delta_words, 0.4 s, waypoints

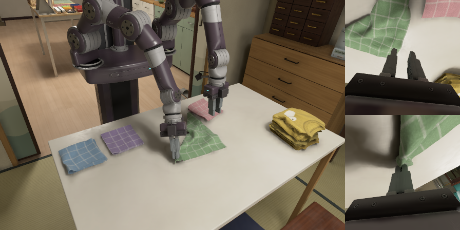R 37 612 646, 12 84 -54, 98 -20 -10, 2. L 198 523 824, 7 100 -7, 80 -2 60, 26. Base. Camera 1420, 2 56 83, 100 -4 0

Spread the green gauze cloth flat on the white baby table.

R right 0 tipaway 0 close 2 L right 33 up 6 near 47 tipnear 2 ccw 15 tipright 2 B500500500
